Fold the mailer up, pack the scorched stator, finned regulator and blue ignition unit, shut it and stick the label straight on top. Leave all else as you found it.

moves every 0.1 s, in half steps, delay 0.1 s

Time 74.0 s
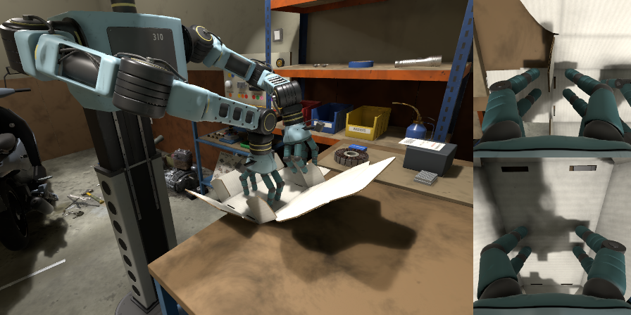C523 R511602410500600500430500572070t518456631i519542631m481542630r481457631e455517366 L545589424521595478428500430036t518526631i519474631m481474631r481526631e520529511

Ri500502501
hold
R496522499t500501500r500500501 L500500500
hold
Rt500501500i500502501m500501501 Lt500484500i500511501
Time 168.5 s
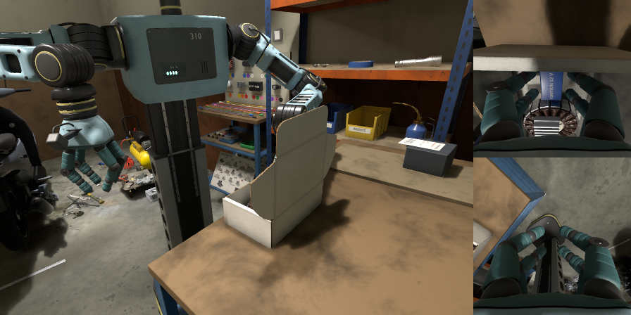C523 R426561362500600501400500497021t519482631i519518631m481518631r481482631e353497380 L529599403500600500573500432045t518530631i519469632m481469631r481531631e559538474

R614474490549532483500 L503376518498500501500
R621474486551536482500 L526392547496500505500
R623472486552536480500 L550418579491500508500
R623472486554536480500 L568446603488502511500
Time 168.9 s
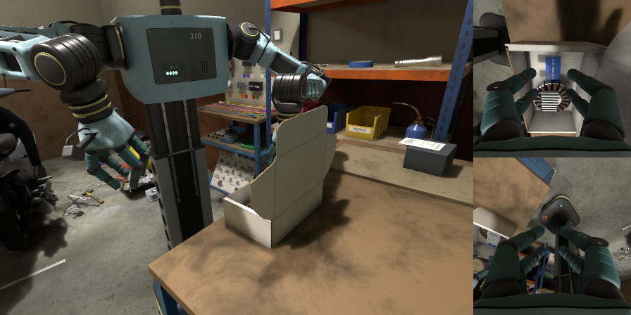C523 R444557360511596526401507516020t519482631i519518631m481518631r481482631e366492368 L530579405499600498573499432045t518530631i519469632m481469631r481531631e563533475

R621472486554536480500 L576464616488500513500
R622474484552536480500e588514463 L586472613487500515500
R620476483551536482500e591520468 L595474601487500515500
R620476483551536482500e586524475 L606474567485502514500
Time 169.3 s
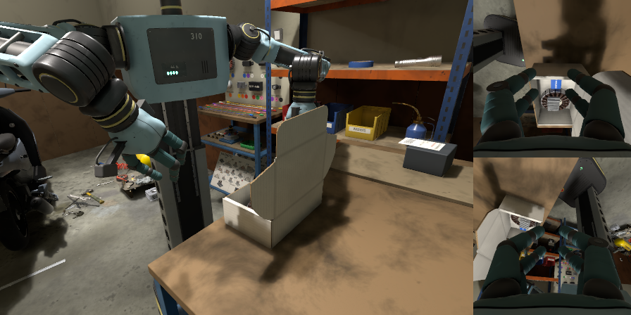C523 R463553358526584548407508535020t519482631i519518631m481518631r481482631e381493361 L540572420493599492573499432045t518530631i519469632m481469631r481531631e569519501

R620476483552536480500 L614476517486500513500
R620476483552536480500 L616478465488500511500
R620478483554538480500 L612482431
R620478481544532484500 L587488430497500503500
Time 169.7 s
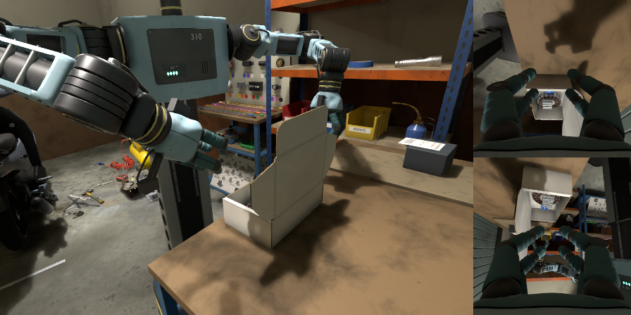C523 R486548355547560565418502557020t519482631i519518631m481518631r481482631e396498357 L560567428484597483573500432045t518530631i519469632m481469631r481531631e568505513

R620476483528522490500 L549494454
R597478489
R559484499
R522490502501502498500 L495498503498500499500
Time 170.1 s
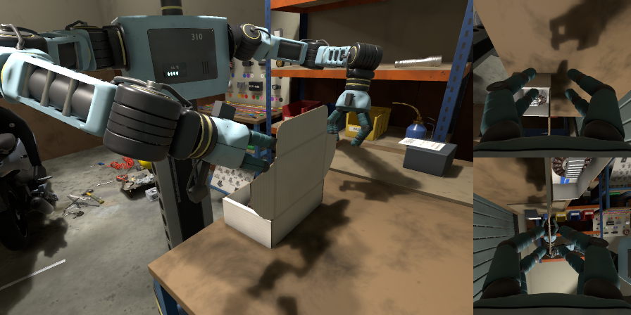C523 R507544352559543568427494568020t519482631i519518631m481518631r481482631e412504357 L572566419482597482573501431045t518530631i519469632m481469631r481531631e570513505

L495498503
hold
hold
hold
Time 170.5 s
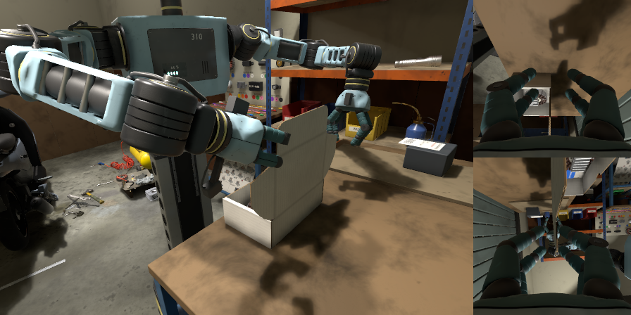C523 R510543352560543568427494568020t519482631i519518631m481518631r481482631e415504357 L572566419482597481573500431045t518530631i519469632m481469631r481531631e570513505

hold
R506498508 Lt500495500i500506500m500505500r500495500
R516498515500498500500
R528500527 Lt500495500i500506500m500505500r500495500
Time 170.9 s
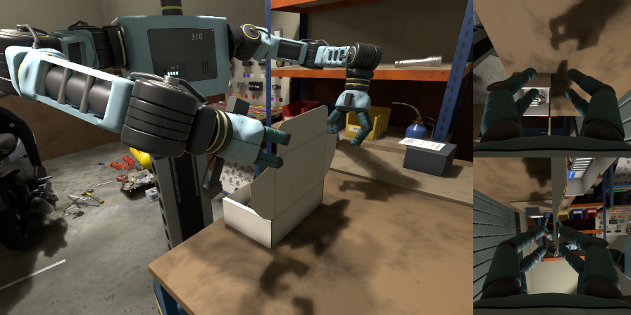C523 R510543352560543568427494568020t519482631i519518631m481518631r481482631e415504357 L572566419482597481573500431044t518529631i519470632m481470631r481530631e570513505

R535500537 Lt500495500i500506500m500505500r500495500
R537500544 Lt500495500i500506500m500505500r500494500
R536498546497500497500 Lt500495500i500506500m500505500r500494500
R524498532486500483500 Lt500495500i500506500m500505500r500494500
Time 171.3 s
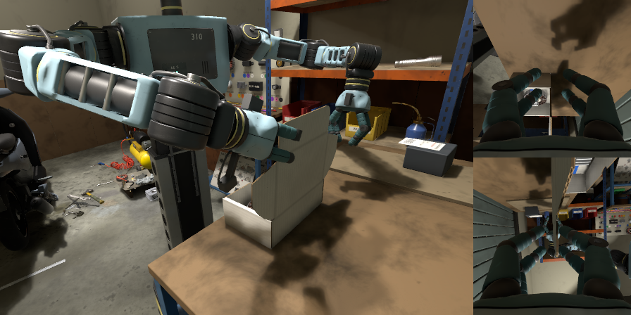C523 R516543357559543568426494567020t519482631i519518631m481518631r481482631e418504358 L572566419482597481573500431029t518522631i519477632m481476631r481524631e570513505

R509498519474500469500 Lt500495500i500506500m500505500r500494500
R498498508464500460500 Lt500495500i500506500m500505500r500494500
R491498503459500455500 Lt500495500i500506500m500505500r500494500
R491498503459500455500e444512498 Lt500495500i500506500m500505500r500494500
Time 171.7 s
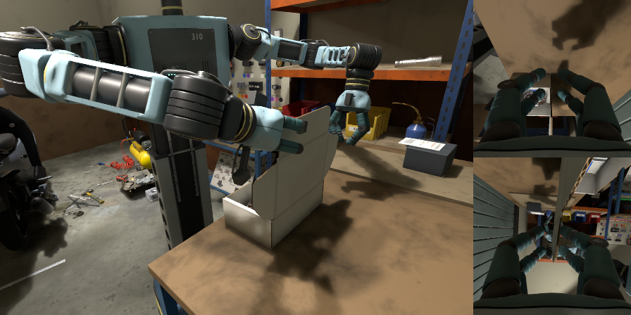C523 R520543361565542563427512567021t519482631i519518631m481518631r481482631e415505357 L572566419482597481573500431017t518516631i519484632m481482631r481517631e570513505

R490500507459500455500e448518499 Lt500495500i500506500m500505500r500494500
R486502511459500455500e445522503 Lt501495500i500506500m500505500r500494500
R484504512459500455500 Lt501494500i500506500m500505500r500494500
R483506514459500455500 Lt500494500i500505500m500505500r500494500
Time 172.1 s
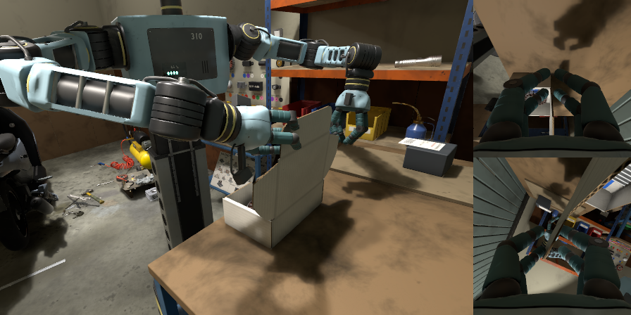C523 R519543362574539554433543561021t519482631i519519631m481518631r481481631e405508357 L572566419482597481573500431005t518511631i519490632m481487631r481511631e570512505

R483508514459500455500i500498500r500503500 Lm500505500
R483510514457500454500r500504499 Li500503499m500505500
R483512514458500452500i500497500r500506499 Lt500496498i500507497m500504498r500495498
R486514513458500452500i500496499r500508498 Lt500495498m500504498
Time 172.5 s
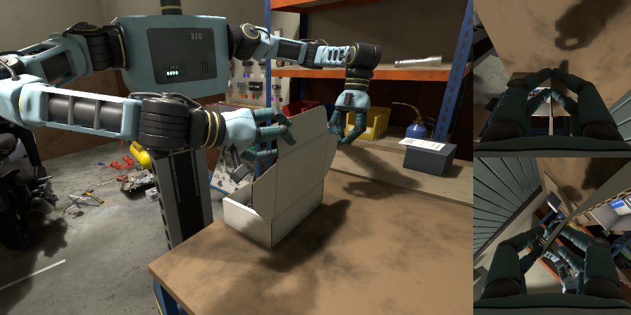C523 R516544364584530546449572547023t519482631i519520631m481518631r481477632e397514359 L571566419482597481573500431000t518506632i519493632m481491632r481506632e570513505

R486516511457500454500i500495499r500510497 Lm500504498
R488518511457500454500r500511497 Li500508497m500505498r500494497
R489518509457500454500i500495499r500512497 Li500507497
R491520508458500452500i500495499r500513496 Lt500496498r500495498
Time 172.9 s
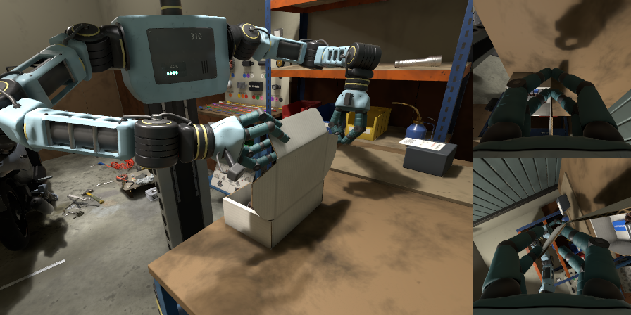C523 R514546366591515539474594524022t519482631i519520631m481518631r481476632e391525363 L571566419482597481573500431000t518505632i519493632m481492631r481505631e570513505

R491522508460500453500i500495499r500514496
R492524506460500453500i500494499r500515496 Li500506497r500495498
R492522506461500457500r500515496
R495516503472500469500r500515495
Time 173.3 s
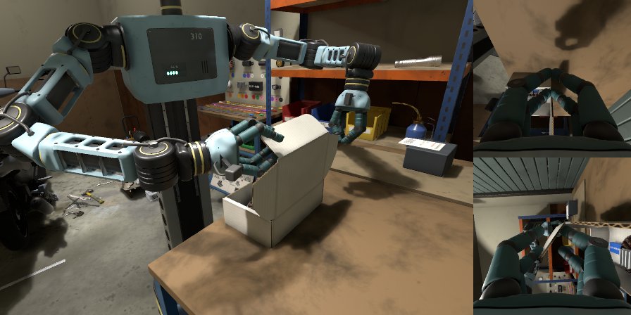C523 R513548367593500538500600500021t519482631i519518631m481518631r481478632e390537371 L571566419482597481573500431000t518506631i519493632m481492631r481505631e570513505

R498508501487500486500r500515495 Lt500497498
R501500498512500510500r500515495
R501492496530500532500r500514495e493454467 Li500506497
R504486495543500546500
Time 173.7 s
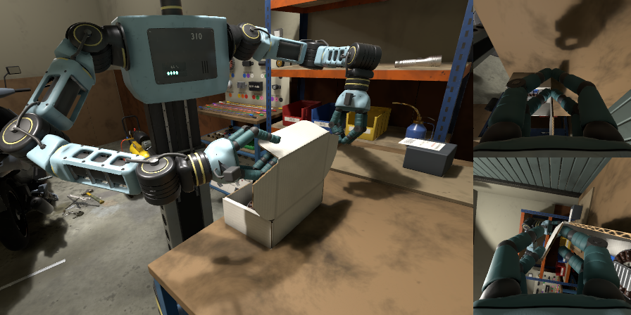C523 R512550367592494538511599490020t519482631i519518631m481518631r481482631e391541374 L572566419482597481573500431000t518506631i519493632m481492631r481505631e570513505

R504482495547500551500
R504482495549500554500r500508497 Lt500497499m500504498
R504482493549498554500i500498499r500506498
R503482490549498554500r500504498 Li500505498
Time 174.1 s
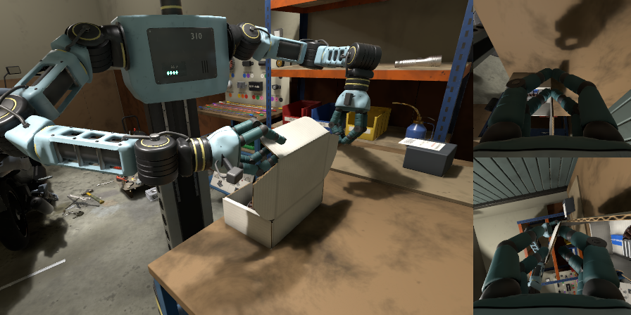C523 R513548367592510538483597516019t519482631i519516631m481518631r481488629e390530366 L572566419482597481573500431000t518506631i519494631m481492631r481505631e570512505

R500484487549500554500i500499499r500503499
R490486478547500553500r500501500 Lt500498499
R477488464545500551500i500499499r500499500 Lr500496498
R458490446538500542500r500498501
